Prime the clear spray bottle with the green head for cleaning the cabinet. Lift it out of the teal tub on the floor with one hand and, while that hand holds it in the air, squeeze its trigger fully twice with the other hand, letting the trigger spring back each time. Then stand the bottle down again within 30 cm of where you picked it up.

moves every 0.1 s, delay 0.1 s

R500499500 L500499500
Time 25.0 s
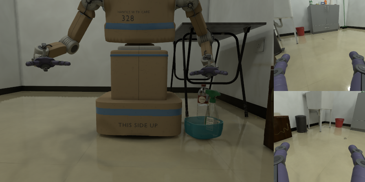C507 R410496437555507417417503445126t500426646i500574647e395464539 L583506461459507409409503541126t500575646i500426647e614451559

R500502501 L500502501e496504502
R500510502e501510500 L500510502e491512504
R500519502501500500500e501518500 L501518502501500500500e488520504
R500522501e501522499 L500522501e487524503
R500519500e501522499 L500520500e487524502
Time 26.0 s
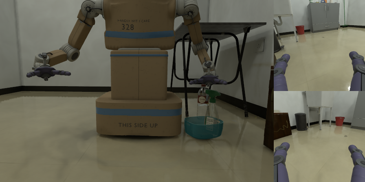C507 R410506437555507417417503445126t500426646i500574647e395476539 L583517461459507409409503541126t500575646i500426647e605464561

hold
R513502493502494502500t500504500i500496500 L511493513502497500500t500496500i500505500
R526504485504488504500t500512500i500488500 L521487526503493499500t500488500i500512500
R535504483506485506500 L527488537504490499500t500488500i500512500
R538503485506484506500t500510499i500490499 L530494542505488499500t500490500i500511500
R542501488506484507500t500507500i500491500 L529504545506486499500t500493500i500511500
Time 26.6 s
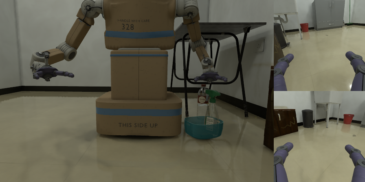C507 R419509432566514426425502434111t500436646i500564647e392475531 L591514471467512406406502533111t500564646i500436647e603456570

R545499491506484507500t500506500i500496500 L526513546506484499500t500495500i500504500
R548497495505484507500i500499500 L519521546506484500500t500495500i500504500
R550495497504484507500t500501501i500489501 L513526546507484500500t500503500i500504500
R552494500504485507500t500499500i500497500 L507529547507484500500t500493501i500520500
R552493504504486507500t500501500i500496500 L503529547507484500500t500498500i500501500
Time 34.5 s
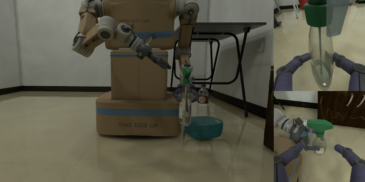C507 R532498452581558504505499400067t500458646i500541646e434472479 L556535452477539411403500525041t500532645i500474646e577474560

hold
L500498501
hold
hold
R513508502
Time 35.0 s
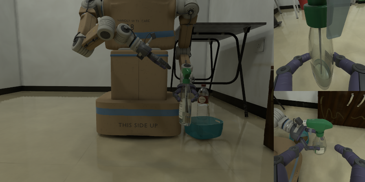C507 R532498452581559504505499400067t500458646i500541646e434472479 L556535452477539411403500525041t500532645i500474646e577474560

R526517503499499501500 L500498500
R533523505
R533522504
R531521504499500501500
R528519503
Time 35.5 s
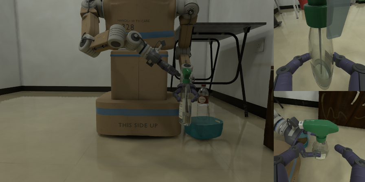C507 R544507453580559505507499400067t500458646i500541646e444472480 L556535452477539411403500525041t500532645i500474646e577474560

R520514502
R514510501
R507505501
R502500501
hold
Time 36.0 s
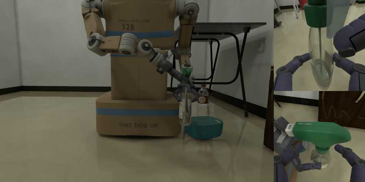C507 R554515454580560505507499400067t500458646i500541646e453471481 L556535452477539411403500525041t500532645i500474646e577474560

Rt500505500i500495500
hold
Rt500505500i500495500
Rt500505500i500495500
Rt500505500i500495500
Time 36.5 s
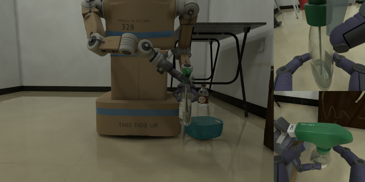C507 R554514454580560504507498400060t500462646i500538646e453471481 L556535452477539411403500525041t500532645i500474646e577474560

Rt500505500i500495500
Rt500499500i500495500
Rt500505499i500493499
Rt500516496i500478494
Rt500528492i500466488
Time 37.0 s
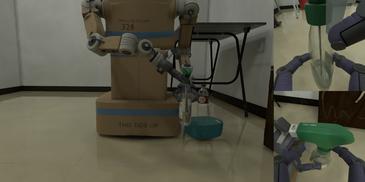C507 R554514454580560504507498400052t500464646i500533646e453471481 L556535452477539411403500525041t500532645i500474646e577474560

Rt500529491i500462485
R500498501t500527491i500462484
Rt500523491i500463484
hold
hold
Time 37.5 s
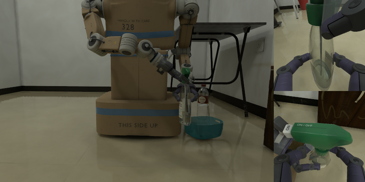C507 R554515454580560504507498400032t500477644i500526645e453471481 L556535452477539411403500525041t500532646i500474646e577474560

Rt500512496i500480494
Rt500501500i500499500
Rt500498500i500502500
Rt500497500i500503500
Rt500492499i500505499
